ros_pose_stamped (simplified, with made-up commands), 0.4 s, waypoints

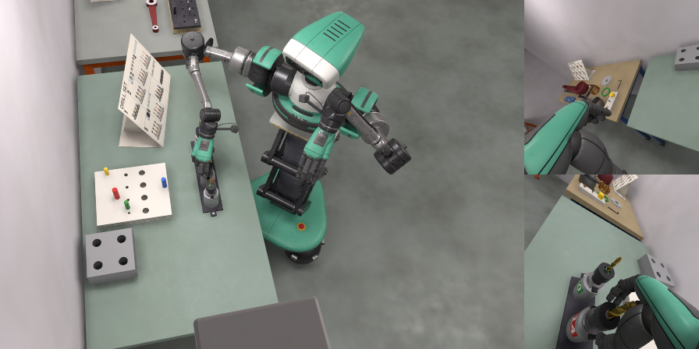R 403 -248 145, 1 -1 -100, 96 27 0, 51, tips 15 14 125, 23 79 126, 6 79 125, -10 40 66, -22 39 60. L 438 153 539, 0 0 -100, -100 0 0, 96, tips 15 12 123, 21 -106 124, 4 -106 125, -13 -107 122, -28 -104 102. Base. Camera 1299 337 1834, -49 -19 -85, -47 88 8
right_pose: {position: {x: 0.4025, y: -0.2479, z: 0.1448}, orientation: {x: 0.605, y: 0.796, z: -0.002, w: 0.005}}
right_gripper: {position: 0.0505}
right_thumb: {thumb_x: 0.0151, thumb_y: 0.0140, thumb_z: 0.1248}
right_index: {index_x: 0.0235, index_y: 0.0795, index_z: 0.1259}
right_middle: {middle_x: 0.0062, middle_y: 0.0795, middle_z: 0.1254}
right_ring: {ring_x: -0.0097, ring_y: 0.0403, ring_z: 0.0658}
right_little: {little_x: -0.0217, little_y: 0.0390, little_z: 0.0598}
left_pose: {position: {x: 0.4376, y: 0.1535, z: 0.5392}, orientation: {x: 0.707, y: -0.707, z: 0.001, w: 0.001}}
left_gripper: {position: 0.0960}
left_thumb: {thumb_x: 0.0150, thumb_y: 0.0120, thumb_z: 0.1231}
left_index: {index_x: 0.0211, index_y: -0.1057, index_z: 0.1242}
left_middle: {middle_x: 0.0040, middle_y: -0.1062, middle_z: 0.1253}
left_ring: {ring_x: -0.0125, ring_y: -0.1069, ring_z: 0.1215}
left_little: {little_x: -0.0281, little_y: -0.1044, little_z: 0.1022}
base: {forward: 0.0000, left: 0.0000, turn_left: 0.000}

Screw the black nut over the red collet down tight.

right_pose: {position: {x: 0.4025, y: -0.2481, z: 0.1446}, orientation: {x: 0.607, y: 0.794, z: 0.000, w: 0.003}}
right_gripper: {position: 0.0390}
right_thumb: {thumb_x: 0.0151, thumb_y: 0.0201, thumb_z: 0.1248}
right_index: {index_x: 0.0235, index_y: 0.0716, index_z: 0.1259}
right_middle: {middle_x: 0.0062, middle_y: 0.0730, middle_z: 0.1254}
right_little: {little_x: -0.0215, little_y: 0.0390, little_z: 0.0599}
left_pose: {position: {x: 0.4376, y: 0.1536, z: 0.5392}, orientation: {x: 0.707, y: -0.707, z: 0.001, w: 0.000}}
